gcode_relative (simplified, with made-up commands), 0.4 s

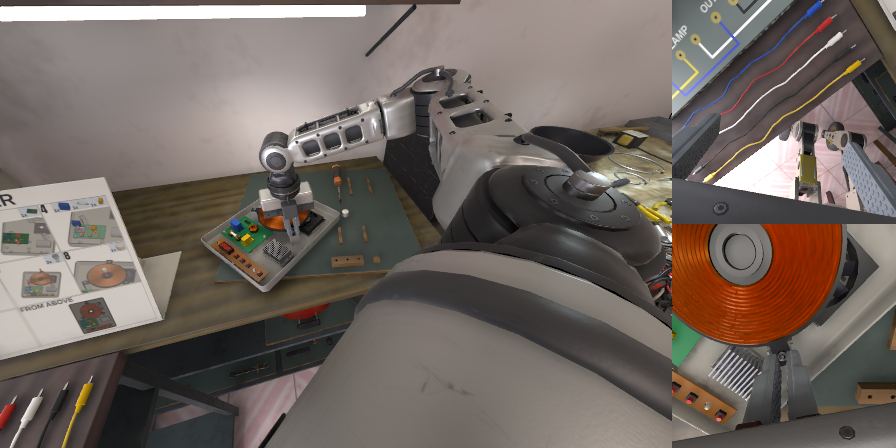R 417 -306 874, 0 0 -100, -56 -83 0, 7. L 403 295 1081, 0 0 -100, 0 -100 0, 110. Base. Head -52 45. Camera 90 -64 1286, 44 -56 -71, -79 -62 0

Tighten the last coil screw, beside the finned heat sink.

T1 G91 G1 X1.9 Y2.5 Z0.0 A-0.2 B-0.3 C-30.0 S5.1
